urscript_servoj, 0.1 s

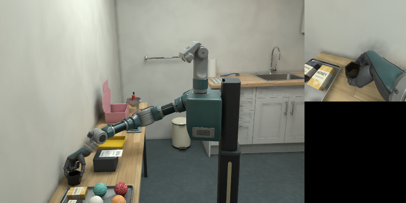R joints 69 -2 -79 58 61 -35 61, 631 292 859, -16 64 -75, 97 25 1, 33, tips 16 12 124, 15 76 125, 6 44 66, -10 40 59, -21 40 54. Torso joints 630. Base. Camera 8 1229 1501, 22 -94 -27, -97 -22 -4
servoj([1.1999, -0.0382, -1.3703, 1.0162, 1.0626, -0.6133, 1.0631])
rq_move(167)
set_thumb([0.016, 0.012, 0.124])
set_index([0.015, 0.076, 0.125])
set_middle([0.006, 0.044, 0.066])
set_ring([-0.010, 0.040, 0.059])
set_little([-0.021, 0.040, 0.054])
set_torso([0.630])
set_base([0.000, 0.000, 0.0000])

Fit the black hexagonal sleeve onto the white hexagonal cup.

servoj([1.2348, -0.0237, -1.4026, 1.0477, 1.0758, -0.6162, 1.1070])
rq_move(206)
set_thumb([0.016, 0.031, 0.122])
set_index([0.017, 0.059, 0.122])
set_middle([0.006, 0.044, 0.064])
set_ring([-0.010, 0.041, 0.057])
set_little([-0.021, 0.041, 0.053])
set_torso([0.631])
set_base([0.000, 0.000, -0.0002])
